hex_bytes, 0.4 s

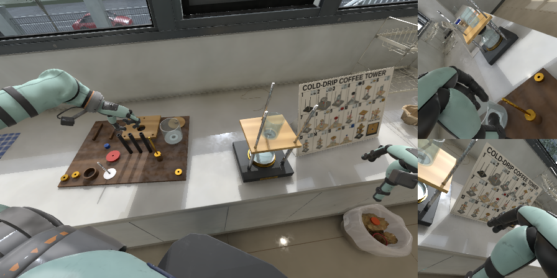R 342 331 160, 0 100 0, 38 0 93, 81, tips 13 -10 103, 18 89 104, 3 90 105. L -285 393 377, 6 100 1, -98 6 -18, 11, tips 14 -23 91, 14 -56 92, 5 -37 63. Base. Head 22 45. Camera 1384, -3 77 64, 100 4 0

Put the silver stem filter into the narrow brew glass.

8077FE7FF8008008000008008008008008008008008008008B4C4E9D582B7D14E0DCF800800800800800800800800800800800800800800
